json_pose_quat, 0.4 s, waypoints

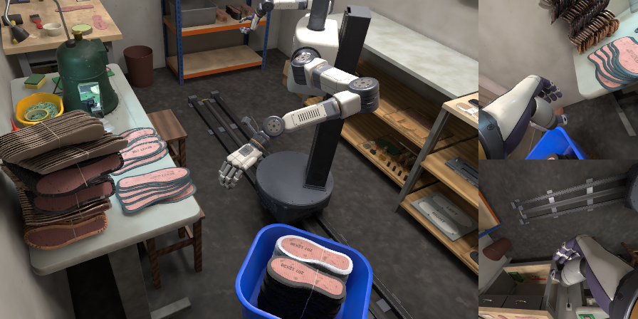R 459 -564 885, 92 -23 -31, -30 8 -95, 21, tips 15 29 125, 21 65 125, 4 65 125, -12 65 122, -28 67 109. L 263 753 868, 19 24 -95, -60 -74 -31, 40, tips 15 -19 125, 21 -74 125, 4 -74 125, -12 -74 122, -28 -77 109. Base. Camera 126 1610 1706, 10 -75 -65, -98 -18 6
{"right": {"position": [0.459, -0.564, 0.885], "rotation": [0.363, -0.497, 0.637, -0.464], "gripper": 0.021, "thumb": [0.015, 0.029, 0.125], "index": [0.021, 0.065, 0.125], "middle": [0.004, 0.065, 0.125], "ring": [-0.012, 0.065, 0.122], "little": [-0.028, 0.067, 0.109]}, "left": {"position": [0.263, 0.753, 0.868], "rotation": [0.148, -0.931, 0.329, -0.051], "gripper": 0.040, "thumb": [0.015, -0.019, 0.125], "index": [0.021, -0.074, 0.125], "middle": [0.004, -0.074, 0.125], "ring": [-0.012, -0.074, 0.122], "little": [-0.028, -0.077, 0.109]}, "base": [0.000, 0.000, 0.000]}

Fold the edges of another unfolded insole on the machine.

{"right": {"position": [0.460, -0.564, 0.884], "rotation": [0.362, -0.497, 0.638, -0.464]}, "left": {"position": [0.264, 0.753, 0.867], "thumb": [0.015, -0.019, 0.124], "ring": [-0.013, -0.075, 0.121]}, "base": [-0.027, 0.034, -0.177]}
